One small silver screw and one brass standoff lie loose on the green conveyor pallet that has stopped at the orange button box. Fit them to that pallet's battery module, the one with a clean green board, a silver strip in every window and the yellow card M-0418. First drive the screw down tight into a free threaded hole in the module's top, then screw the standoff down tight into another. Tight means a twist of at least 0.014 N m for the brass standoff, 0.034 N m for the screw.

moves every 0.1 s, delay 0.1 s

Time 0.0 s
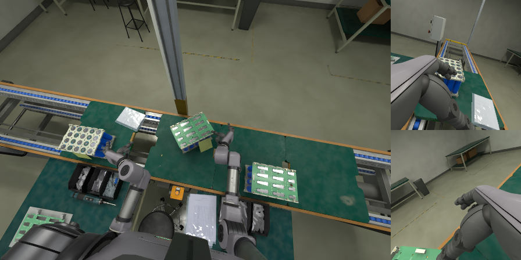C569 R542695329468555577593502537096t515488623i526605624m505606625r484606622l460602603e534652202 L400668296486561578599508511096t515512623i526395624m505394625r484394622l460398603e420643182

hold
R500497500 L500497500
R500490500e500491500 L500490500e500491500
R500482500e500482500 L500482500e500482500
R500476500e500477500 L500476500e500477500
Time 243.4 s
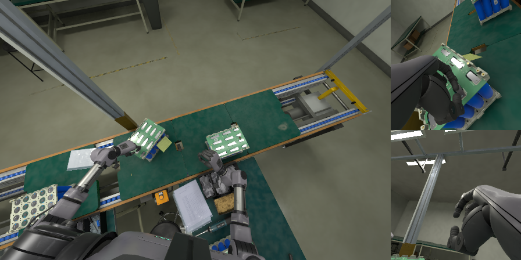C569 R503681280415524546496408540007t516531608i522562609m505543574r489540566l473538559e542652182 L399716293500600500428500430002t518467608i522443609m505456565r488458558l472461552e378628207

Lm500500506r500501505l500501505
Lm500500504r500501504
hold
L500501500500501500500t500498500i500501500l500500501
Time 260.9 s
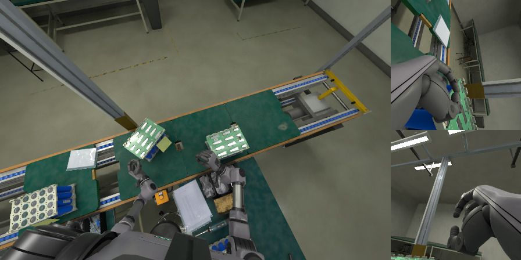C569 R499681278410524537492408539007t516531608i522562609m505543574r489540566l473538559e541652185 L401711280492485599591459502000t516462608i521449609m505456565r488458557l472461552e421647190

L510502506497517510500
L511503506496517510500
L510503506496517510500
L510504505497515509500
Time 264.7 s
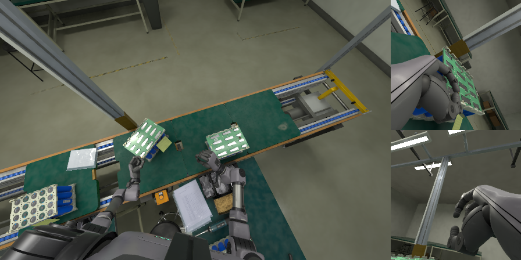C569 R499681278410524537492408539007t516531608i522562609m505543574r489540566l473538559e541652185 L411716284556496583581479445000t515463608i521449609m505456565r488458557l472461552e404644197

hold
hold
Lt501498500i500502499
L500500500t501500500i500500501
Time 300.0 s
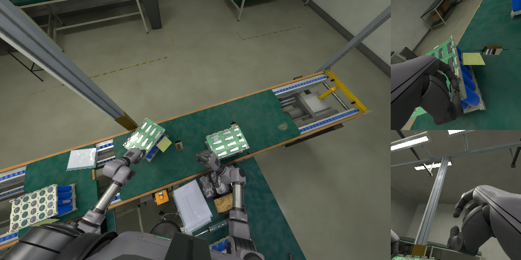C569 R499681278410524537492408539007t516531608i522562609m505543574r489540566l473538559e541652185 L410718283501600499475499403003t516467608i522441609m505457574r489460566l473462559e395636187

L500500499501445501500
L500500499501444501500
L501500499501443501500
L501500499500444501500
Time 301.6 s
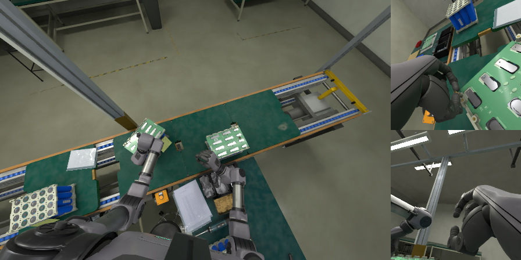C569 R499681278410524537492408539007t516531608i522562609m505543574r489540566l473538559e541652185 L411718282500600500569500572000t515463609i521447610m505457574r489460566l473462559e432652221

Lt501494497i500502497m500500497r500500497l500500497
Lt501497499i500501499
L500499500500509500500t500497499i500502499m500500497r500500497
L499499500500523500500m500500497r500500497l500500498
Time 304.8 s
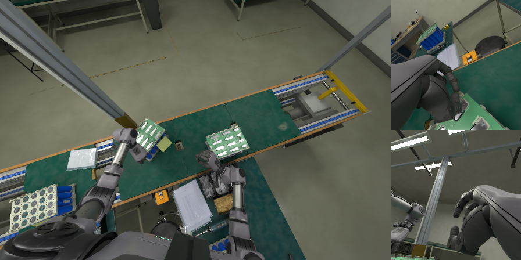C569 R499681278410524537492408539007t516531608i522562609m505543574r489540566l473538559e541652185 L412718283501600500443500582000t515462608i521447609m505455563r488457556l472460551e405645230

Li500498500
Lt500501500
Lt500503500i500497500
Lt500504500i500497500
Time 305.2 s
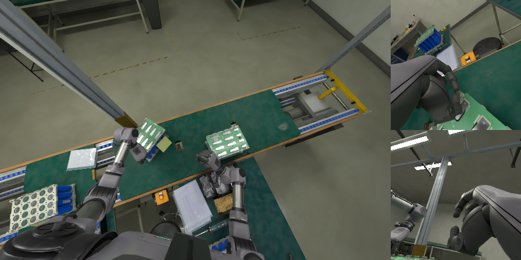C569 R499681278410524537492408539007t516531608i522562609m505543574r489540566l473538559e541652185 L412718283501600500444500583000t515464608i522445609m505455563r488457556l472460551e406645230

Lt500502500i500496500m500500502r500501501l500501501
Lm500501505r500501505l500501504
L500500500500498500500m500500506r500501505l501502505
L500500501500485501500t501500500m500500506r500501505l501502505
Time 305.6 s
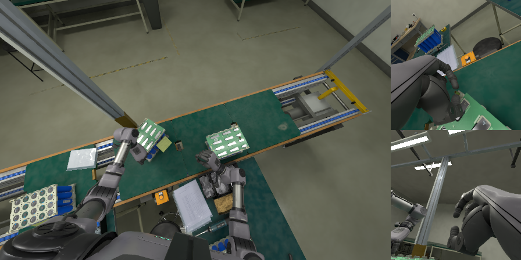C569 R499681278410524537492408539007t516531608i522562609m505543574r489540566l473538559e541652185 L412718283501600500444500583003t515466608i522441609m505456567r488458559l473461553e406645230

L499501501500469501500m500500505r500501505l500501504
L498500501500456500500m500501504r500501505l500500503
L498500501500448499500m500501503l500500502
L498499501500444499500
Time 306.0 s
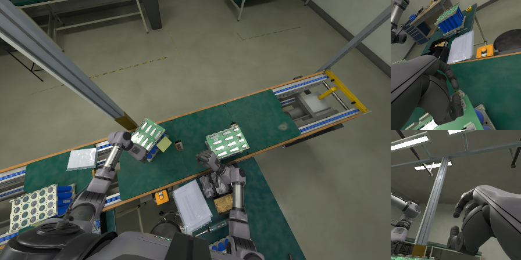C569 R499681278410524537492408539007t516531608i522562609m505543574r489540566l473538559e541652185 L412718283499600500413500549003t516466608i522441609m505456573r489460565l473462558e398642225

L498500500501442499500
L499500500501443500500
L499500500501443500500
L499499500501444499500
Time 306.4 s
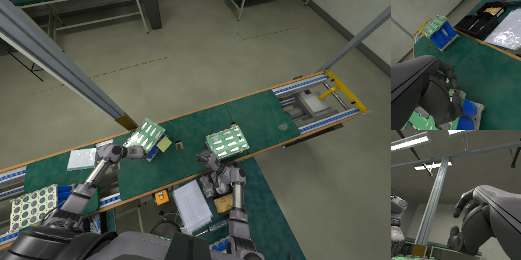C569 R499681278410524537492408539007t516531608i522562609m505543574r489540566l473538559e541652185 L411718283499600499404499472003t516466608i522441609m505457574r489460566l473463559e384633211

L498499500502446499500
L499500499502446500500
L500500499501447500500
L500500499501448500500
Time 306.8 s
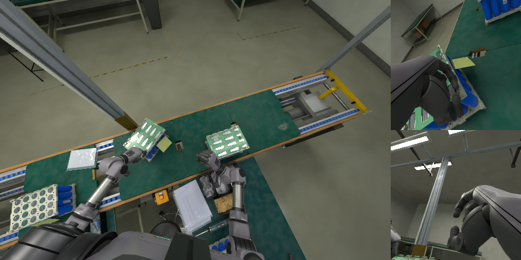C569 R499681278410524537492408539007t516531608i522562609m505543574r489540566l473538559e541652185 L410718283500600499449499414003t516466608i522441609m505457574r489460566l473463559e387632194

L499500499501448501500
L500500499501448501500
L501500499501445501500
L501500499501444501500
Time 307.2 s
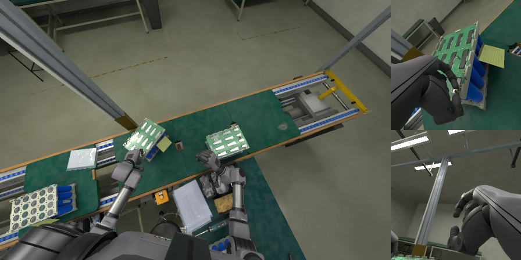C569 R499681278410524537492408539007t516531608i522562609m505543574r489540566l473538559e541652185 L410718283501600499520499402003t516466608i522441609m505457574r489460566l473463559e405640184

L500500499501443502500
L500499499500442502500
L501499499500443501500
L501499499500443501500
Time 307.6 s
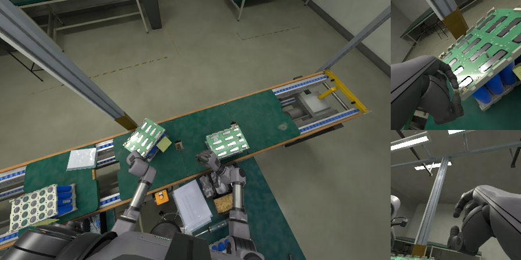C569 R499681278410524537492408539007t516531608i522562609m505543574r489540566l473538559e541652185 L410718282501600500584499446003t516466608i522441609m505457574r489460566l473463559e424647188

L501500499499444501500
L502500500499443501500
L502500500499443500500
L502499500499447500500
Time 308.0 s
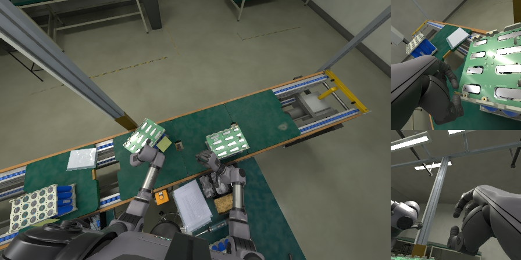C569 R499681278410524537492408539007t516531608i522562609m505543574r489540566l473538559e541652185 L410718282500600501598499521003t516466608i522441609m505457574r489460566l473463559e434652204

L501499500499452501500
L501499500498466501500
L501499500498483500500
L500499500499495500500
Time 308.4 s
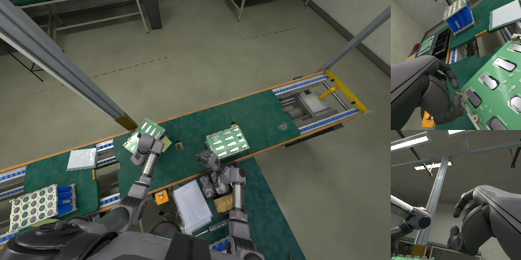C569 R499681278410524537492408539007t516531608i522562609m505543574r489540566l473538559e541652185 L411718282499600500570500571003t516466608i522441609m505457574r489460566l473463559e433653220

L500500500
hold
Lt500497500i500503500
Lt500495500i500505500
hold
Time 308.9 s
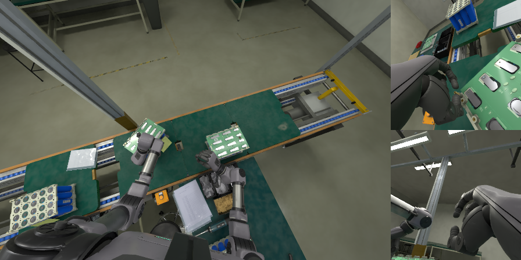C569 R499681278410524537492408539007t516531608i522562609m505543574r489540566l473538559e541652185 L411718282499600500569501572002t516466608i522441609m505457574r489460566l473463559e433652221

Lt500501500i500505500
Li500505500
Lt500501500i500501500
Lt500497499i500501498m500500499r500500499
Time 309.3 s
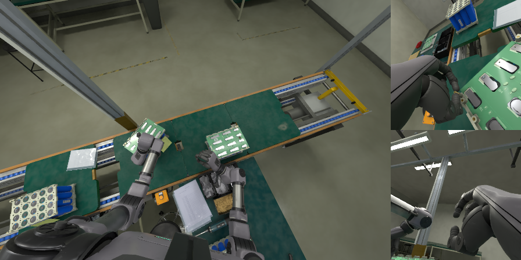C569 R499681278410524537492408539007t516531608i522562609m505543574r489540566l473538559e541652185 L411718282499600500569501572000t516464608i521447610m505457574r489460566l473463559e433652221

Lt500495499i500501498m500500497r500500497l500500498
Lt500497499
Lm500500497r500500497l500500497
Lt501498499i500502499m500500497r500500497
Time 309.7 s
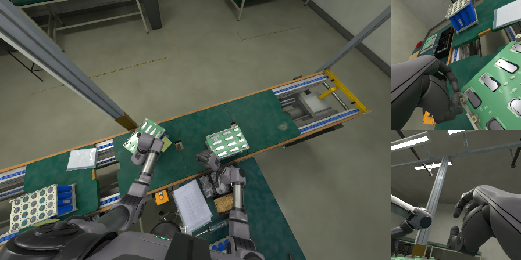C569 R499681278410524537492408539007t516531608i522562609m505543574r489540566l473538559e541652185 L411718282499600500569500572000t515463608i521447609m505457572r489460564l473462558e433652221

Lm500500497l500499498
Lm500500497r500499498l500499498
L500500500500508500500r500499498
L499500500500523499500t501497499l500499499
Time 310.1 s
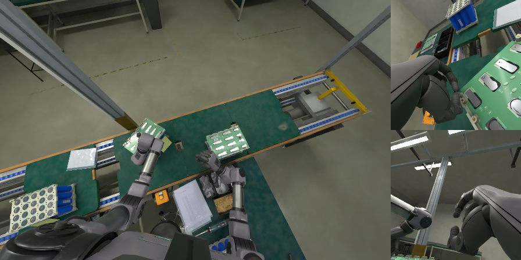C569 R499681278410524537492408539007t516531608i522562609m505543574r489540566l473538559e541652185 L411718282499600500569501572000t515463608i521447609m505457568r489459561l473462555e433652221

L499500499500538499500
L498500499500548500500i500503499m500499499l500499499
L498500500501554501500t501496499r500499499
L498500500501556500500t501496498i500504498m500499498r500499498l500500498
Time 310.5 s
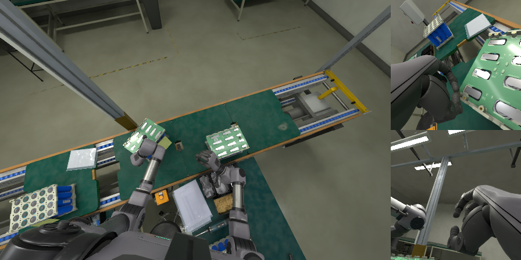C569 R499681278410524537492408539007t516531608i522562609m505543574r489540566l473538559e541652185 L411718282500600499594500533000t516463608i521447609m505456567r488459559l473461554e434653210

L498500500501557500500t501495498m500500498r500499498l500500498
L498500501501557500500t501494497i500505497m500500497r500499498
L498500501501557500500l500499499
L499500501501556500500t501493497
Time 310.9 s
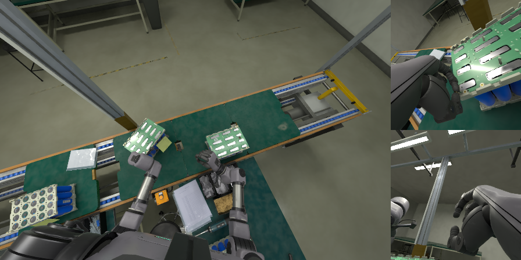C569 R499681278410524537492408539007t516531608i522562609m505543574r489540566l473538559e541652185 L410718282500600499590500456000t516462608i521448609m505456564r488457557l472461552e429649192

L499500501501557500500
L499500502500556499500
L499500502500554499500
L500500502500553499500
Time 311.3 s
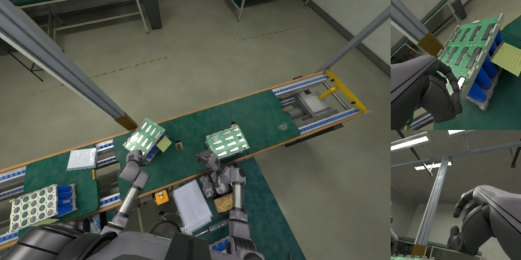C569 R499681278410524537492408539007t516531608i522562609m505543574r489540566l473538559e541652185 L410718283499600499532500405000t515462608i521448609m505455563r488457556l472460551e412642183

L500500502500552499500
L500500502500552499500
L500500501500552499500
L501500501499552499500
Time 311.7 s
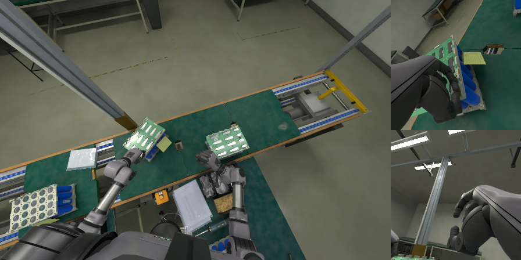C569 R499681278410524537492408539007t516531608i522562609m505543574r489540566l473538559e541652185 L410718283499600500459500409000t515462608i521447609m505455563r488457556l472460551e392635189

L501500501499554499500
L501499501499555499500
L502499500499557499500
L502499500499557499500
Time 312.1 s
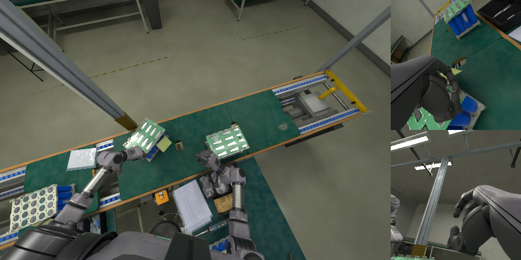C569 R499681278410524537492408539007t516531608i522562609m505543574r489540566l473538559e541652185 L411718283499600501408499460000t515461607i521447609m505455563r488457556l472460551e382631205

L502500500498556499500
L502500500498557499500
L501499499498556500500
L501499499499551500500
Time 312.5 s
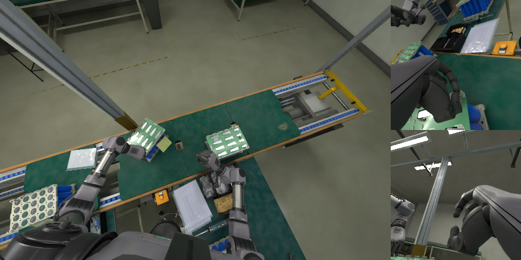C569 R499681278410524537492408539007t516531608i522562609m505543574r489540566l473538559e541652185 L411718283500600501407500537000t515461608i521447609m505455563r488457556l472460551e392639221

L501499499499541500500t501496498i500505498
L501499499499525500500t500499499i500502499
Lt500501500i500499500
L500500500499502501500
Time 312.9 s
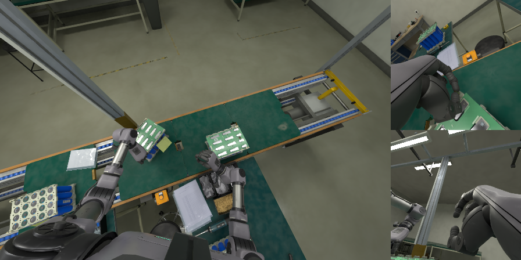C569 R499681278410524537492408539007t516531608i522562609m505543574r489540566l473538559e541652185 L412718283501600501443500582000t515462608i521447609m505455563r488457556l472460551e405645229

Li500498500
Lt500501500
Lt500503500i500497500
Lt500504500i500497500
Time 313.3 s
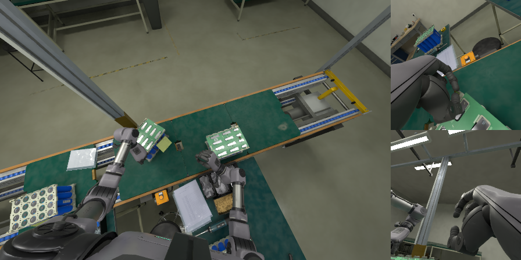C569 R499681278410524537492408539007t516531608i522562609m505543574r489540566l473538559e541652185 L412718283500600500444500583000t515463608i522445609m505455563r488457556l472460551e406645230

Lt500502500i500497500m500500501r500501501l500500501
Li500498500m500501505r500502504l500501504
L500500500500497500500m500500506r500501505l500501504
L500500501500484500500i500499500m500500506r500501505l500501505
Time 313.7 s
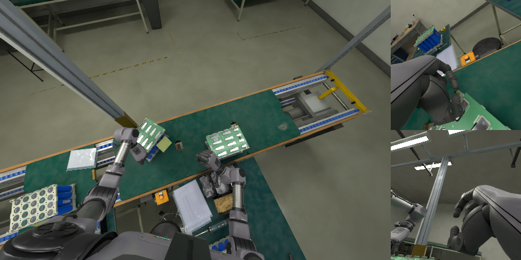C569 R499681278410524537492408539007t516531608i522562609m505543574r489540566l473538559e541652185 L412718283500600500444500583002t515466608i522442609m505456564r488458558l472460553e406645230

L499500501500469500500m500500506r500501505l500501504
L498500501500456500500m500501505r500501504l500501503
L498500501500449500500r500501503l500501502
L499500501500444500500
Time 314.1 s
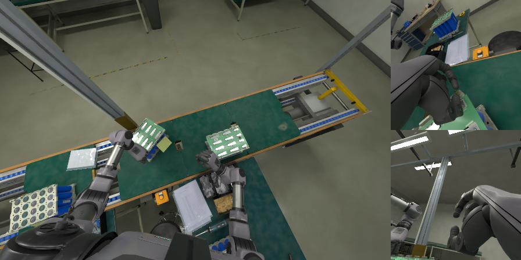C569 R499681278410524537492408539007t516531608i522562609m505543574r489540566l473538559e541652185 L412718283500600500418500557002t515466608i522441609m505456573r489459564l473462558e398642225

L499499501501444499500
L499499500501443499500
L498500500501443499500
L498500500501444500500
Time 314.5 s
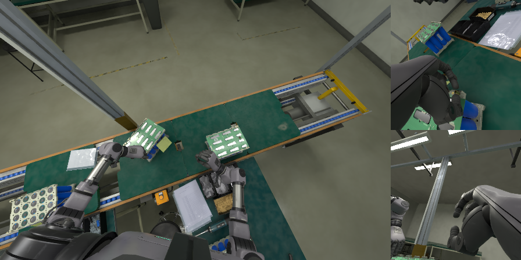C569 R499681278410524537492408539007t516531608i522562609m505543574r489540566l473538559e541652185 L411718283499600499402499482002t515466608i522441609m505457574r489460566l473462559e384633211

L498500500501445500500
L499499499502446500500
L500500499502448500500
L500500499502448500500
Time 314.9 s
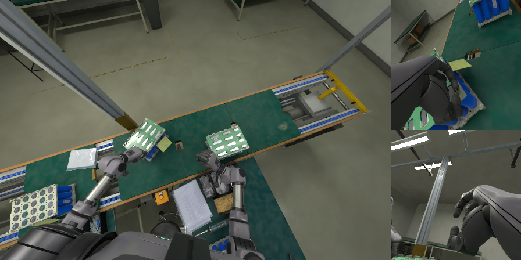C569 R499681278410524537492408539007t516531608i522562609m505543574r489540566l473538559e541652185 L410718283500600499442499419002t515466608i522441609m505457574r489460566l473462559e387632194

L500500499501448501500
L500500499501447501500
L501500499501446501500
L500500499501444501500
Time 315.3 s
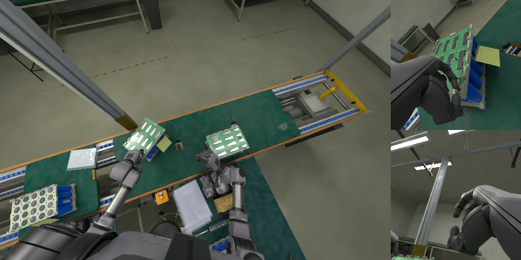C569 R499681278410524537492408539007t516531608i522562609m505543574r489540566l473538559e541652185 L410718283501600499511499401002t515466608i522441609m505457574r489460566l473462559e405640183

L500499499500443501500
L500499499500442501500
L501500499500443502500
L501500499500443502500
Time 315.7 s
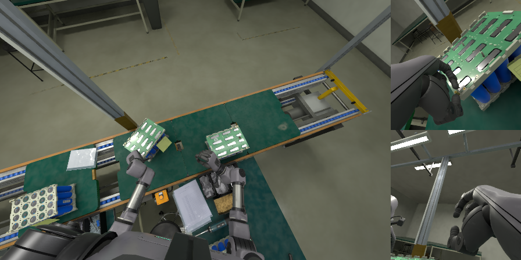C569 R499681278410524537492408539007t516531608i522562609m505543574r489540566l473538559e541652185 L410718282501600500578499437002t515466608i522441609m505457574r489460566l473462559e424647188

L502499500499444501500
L502499500499443500500
L502499500499443500500
L502500499499446501500t501497500i500503500
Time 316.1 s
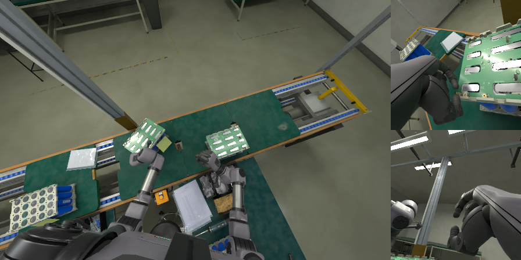C569 R499681278410524537492408539007t516531608i522562609m505543574r489540566l473538559e541652185 L410718282501600501599499511002t515466608i522441609m505457574r489460566l473462559e434652204

L501499500498454501500t501495500i500505500
L501499500498467500500
L500499501499483500500t500502500i500505500
Li500505500
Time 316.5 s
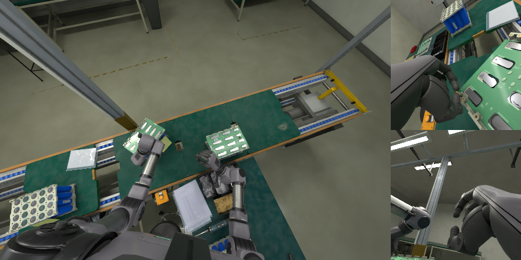C569 R499681278410524537492408539007t516531608i522562609m505543574r489540566l473538559e541652185 L411718282500600500573500569000t516463608i522445609m505457574r489460566l473462559e433653220

Lt500499499i500501499
Lt501495499i500502498m500500499r500500499l500500499
Lm500500497r500500497l500500497
Lt500497499
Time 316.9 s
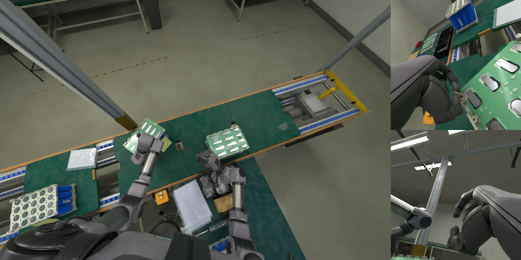C569 R499681278410524537492408539007t516531608i522562609m505543574r489540566l473538559e541652185 L411718282500600500569500572000t515464608i521447609m505457574r489460565l473462559e432652221

Lm500500497r500500497
L500500500500502500500i500503499m500500497r500500497l500499498
L499500500500515500500t501497499m500500497
L499500499500531500500m500500497r500499498l500499498
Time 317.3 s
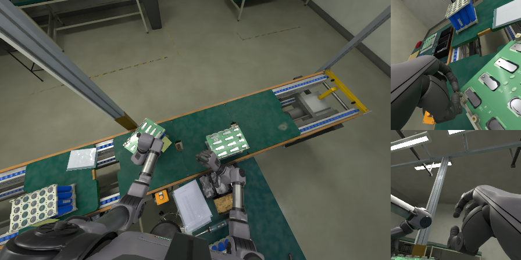C569 R499681278410524537492408539007t516531608i522562609m505543574r489540566l473538559e541652185 L411718282500600500570500571000t515463608i521447609m505457570r489460562l473462556e433652221

L499500499500545500500i500503498m500499498
L498500500500552500500t501496499i500504498m500499498r500499498l500500499
L498500500500555500500t501495498m500499498r500499498l500500498
L498500500501556500500i499505498m500499498r500499498l500499498
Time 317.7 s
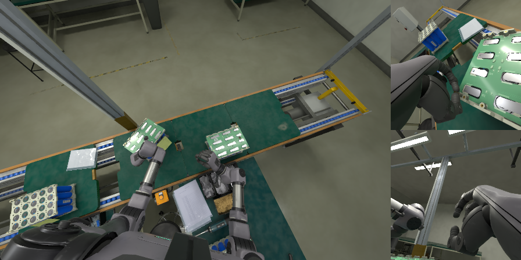C569 R499681278410524537492408539007t516531608i522562609m505543574r489540566l473538559e541652185 L410718282500600499597500523000t515463608i521448609m505456566r488459559l473461554e434652208

L498500501501557500500t502494497i500505497m500499498r500499498
L498500501501557500500t502493497i500506496m500500498r500499498l500499499
L499500501501557500500
L499500501501556499500m500500499l500500499
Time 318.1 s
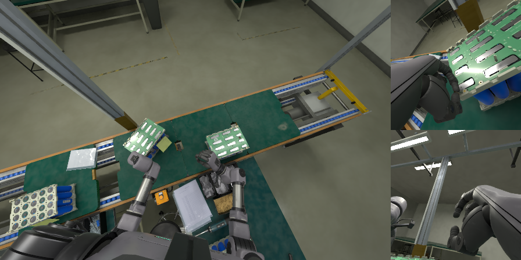C569 R499681278410524537492408539007t516531608i522562609m505543574r489540566l473538559e541652185 L410718282500600499585500447000t515462608i521448609m505455564r488458557l472460552e427648190

L499500501501557499500
L500500502501556499500
L500500501500554499500
L500500501500552499500
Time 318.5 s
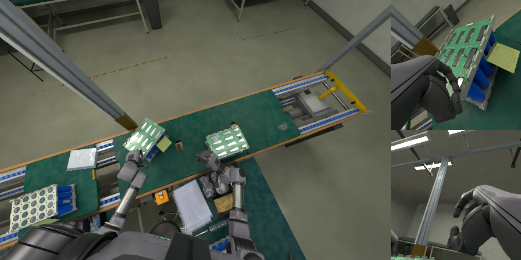C569 R499681278410524537492408539007t516531608i522562609m505543574r489540566l473538559e541652185 L410718283499600500522500402000t515462608i521448609m505455563r488457556l472460551e409641183

L500500501500551499500
L500500501500551499500
L500500501499552499500
L501500501499554499500i499505497
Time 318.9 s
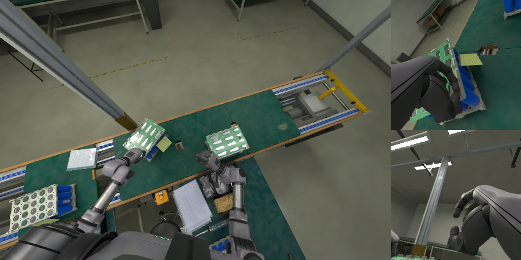C569 R499681278410524537492408539007t516531608i522562609m505543574r489540566l473538559e541652185 L410718283499600500452500412000t515462608i521448609m505455563r488457556l472460551e390634190

L501499501499555499500
L501499500499555499500
L502499500499556499500
L502500500499557499500
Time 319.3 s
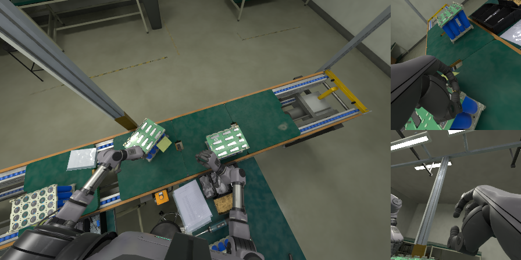C569 R499681278410524537492408539007t516531608i522562609m505543574r489540566l473538559e541652185 L411718283499600501405499469000t516461608i521447609m505455563r488457556l472460551e382632207

L502500499499556499500
L501499499499556500500
L501499499498552500500
L501499499498547500500
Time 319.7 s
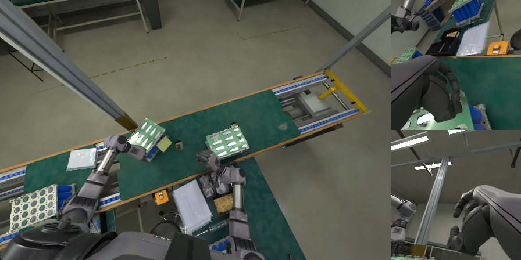C569 R499681278410524537492408539007t516531608i522562609m505543574r489540566l473538559e541652185 L411718283500600502412499547000t515461608i521447609m505455563r488457556l472460551e394640223

L501499499498534500500t501497498i500503498
L501499500499516501500t500500499i500501500
Lt500501500i500499500
hold
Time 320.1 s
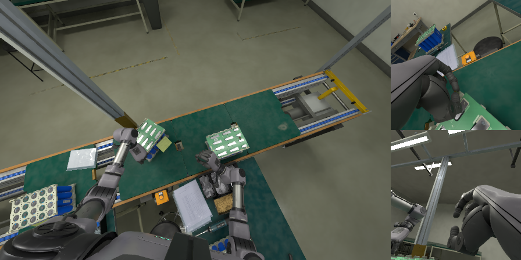C569 R499681278410524537492408539007t516531608i522562609m505543574r489540566l473538559e541652185 L412718283501600500443500583000t515462608i521447609m505455563r488457556l472460551e406645230

L500500500t500501500i500498500
Lt500501500
Lt500504500i500496500
Lt500503500
Li500497500m500501503r500501503l500501502
